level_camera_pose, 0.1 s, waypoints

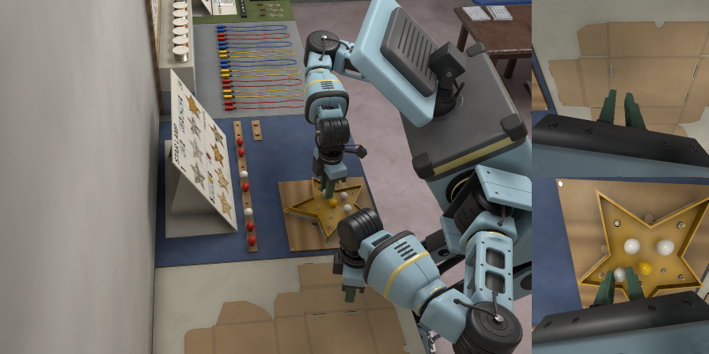R 187 1173 1249, -1 100 0, 36 0 -93, 21. L 205 1110 849, 1 100 0, -13 0 -99, 16. Base. Camera 1222, 1 67 74, 100 -1 0
R547793562499600500536500407021 L551778462501600500487500401016 B500500500

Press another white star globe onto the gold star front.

R547796562499600500536500407010 L551777462500600500487500401016 B500499500
